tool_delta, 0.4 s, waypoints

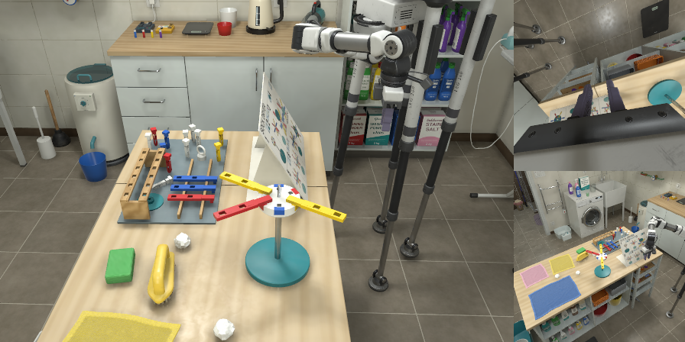R 351 607 1110, 0 100 0, -15 0 -99, 27. Base. Camera 1741, 0 57 82, 100 1 0

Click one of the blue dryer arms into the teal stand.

R500500500500500502500 B509463518
